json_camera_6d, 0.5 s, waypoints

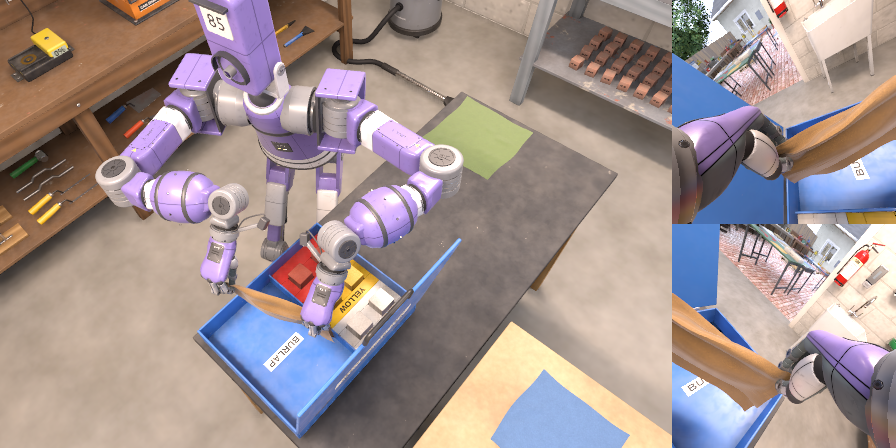R -250 143 1195, 5 55 83, -42 77 -48, 0, tips 16 43 122, 24 55 125, 6 54 124, -10 43 56. L -40 218 1132, 6 55 83, 42 -77 48, 0, tips 16 -41 123, 23 -54 125, 6 -54 124, -10 -43 56. Base. Camera 1300, -6 -55 -83
{"right": {"position": [-0.250, 0.143, 1.195], "rotation": [0.907, 0.322, -0.272, -0.418, 0.770, -0.482], "gripper": 0.000, "thumb": [0.016, 0.043, 0.122], "index": [0.024, 0.055, 0.125], "middle": [0.006, 0.054, 0.124], "ring": [-0.010, 0.043, 0.056]}, "left": {"position": [-0.040, 0.218, 1.132], "rotation": [-0.908, -0.317, 0.274, 0.415, -0.771, 0.483], "gripper": 0.000, "thumb": [0.016, -0.041, 0.123], "index": [0.023, -0.054, 0.125], "middle": [0.006, -0.054, 0.124], "ring": [-0.010, -0.043, 0.056]}, "base": [0.000, 0.000, 0.000]}

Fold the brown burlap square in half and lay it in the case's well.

{"right": {"position": [-0.250, 0.143, 1.195], "rotation": [0.907, 0.322, -0.272, -0.418, 0.770, -0.482], "gripper": 0.000, "thumb": [0.017, 0.047, 0.120], "index": [0.023, 0.051, 0.123], "middle": [0.006, 0.050, 0.122], "ring": [-0.010, 0.043, 0.056]}, "left": {"position": [-0.040, 0.218, 1.132], "rotation": [-0.908, -0.317, 0.274, 0.416, -0.771, 0.483], "gripper": 0.000, "thumb": [0.016, -0.048, 0.120], "index": [0.023, -0.050, 0.123], "middle": [0.006, -0.051, 0.123], "ring": [-0.010, -0.043, 0.056]}, "base": [0.000, 0.000, 0.000]}
